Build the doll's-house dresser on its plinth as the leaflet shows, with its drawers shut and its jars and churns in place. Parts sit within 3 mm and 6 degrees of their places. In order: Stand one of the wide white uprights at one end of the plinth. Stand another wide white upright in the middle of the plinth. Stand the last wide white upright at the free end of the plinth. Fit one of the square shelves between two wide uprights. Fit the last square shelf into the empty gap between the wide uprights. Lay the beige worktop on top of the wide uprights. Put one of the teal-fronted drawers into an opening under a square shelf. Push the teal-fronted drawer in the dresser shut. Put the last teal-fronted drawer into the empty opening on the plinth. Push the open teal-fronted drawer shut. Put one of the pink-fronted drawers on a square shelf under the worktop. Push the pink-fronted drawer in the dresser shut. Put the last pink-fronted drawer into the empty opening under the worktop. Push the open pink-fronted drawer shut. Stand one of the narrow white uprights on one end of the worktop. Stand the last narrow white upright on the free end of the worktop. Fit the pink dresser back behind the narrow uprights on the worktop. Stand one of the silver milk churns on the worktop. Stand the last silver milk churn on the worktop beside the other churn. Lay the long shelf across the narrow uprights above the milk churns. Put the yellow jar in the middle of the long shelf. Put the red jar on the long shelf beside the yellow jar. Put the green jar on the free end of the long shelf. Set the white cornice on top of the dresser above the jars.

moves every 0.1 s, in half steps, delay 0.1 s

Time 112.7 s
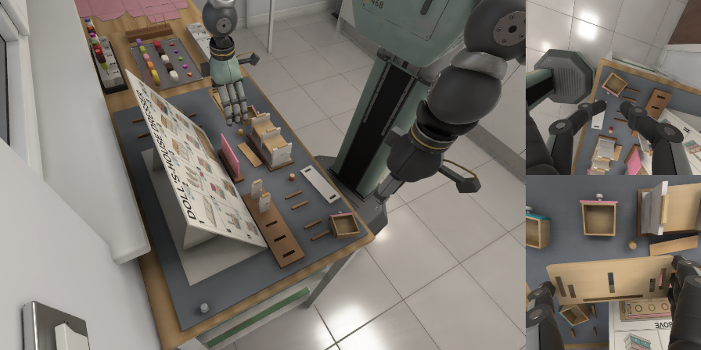C554 R484638410500600499546500411126t500417640i523578645m500578645r477578644e475541480 L569617324500600500424500435016t500517645i523397629m500484647r477397629e639527311

R577486421e517492406
R575494424e520500408
R568504432e521504417
R547512455
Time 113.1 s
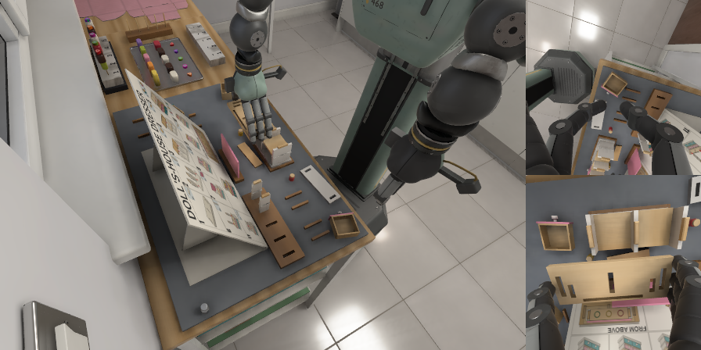C554 R501636392500600500546500411126t500417640i523578645m500578645r477578644e479537459 L569617324500600500424500435016t500517645i523397629m500484647r477397629e639527311

R527512476
R511508493
R502502501
hold
